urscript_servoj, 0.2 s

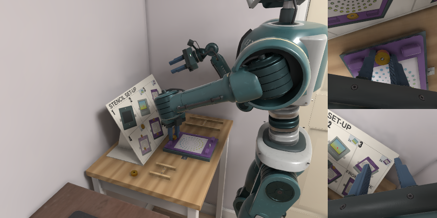R joints 12 9 13 131 -148 81 131, 503 -249 321, 87 27 -41, 47 -71 52, 46. L joints 65 -1 -99 68 70 -74 -137, 429 -64 38, 0 0 -100, -50 -87 0, 27. Torso joints 494. Base. Camera 45 861 674, 38 -81 -44, -91 -40 -4
servoj([0.2113, 0.1537, 0.2240, 2.2868, -2.5866, 1.4195, 2.2878]) # right
rq_move(149) # right
servoj([1.1431, -0.0160, -1.7283, 1.1807, 1.2206, -1.2860, -2.3839]) # left
rq_move(193) # left
set_torso([0.494])
set_base([0.000, 0.000, 0.0000])

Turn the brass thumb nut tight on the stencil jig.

servoj([1.1441, -0.0139, -1.7259, 1.1820, 1.2209, -1.2880, -2.3771]) # left
rq_move(170) # left
